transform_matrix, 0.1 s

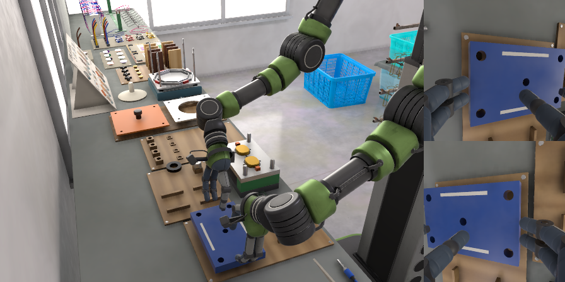R 633 18 80, 18 34 -92, 8 -94 -34, 62, tips 0 -40 146, 12 39 146, -12 38 146. L 635 172 79, 19 -34 -92, -7 -94 34, 61, tips 0 40 146, 12 -39 146, -12 -39 147. Base. Camera 888 746 737, -28 -81 -52, -94 34 -3
right matrix: 0.980 0.077 0.185 0.633 0.009 -0.939 0.344 0.018 0.200 -0.335 -0.921 0.080; gripper: 0.062; thumb: 0.000 -0.040 0.146; index: 0.012 0.039 0.146; middle: -0.012 0.038 0.146
left matrix: 0.980 -0.066 0.186 0.635 0.002 -0.939 -0.344 0.172 0.197 0.338 -0.920 0.079; gripper: 0.061; thumb: 0.000 0.040 0.146; index: 0.012 -0.039 0.146; middle: -0.012 -0.039 0.147
base: 0.000 0.000 0.000

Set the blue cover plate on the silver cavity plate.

right matrix: 0.980 0.069 0.187 0.634 0.001 -0.940 0.342 0.018 0.199 -0.335 -0.921 0.066; middle: -0.012 0.039 0.146
left matrix: 0.980 -0.065 0.185 0.634 0.002 -0.939 -0.344 0.171 0.197 0.338 -0.920 0.067; gripper: 0.062; thumb: 0.000 0.041 0.146
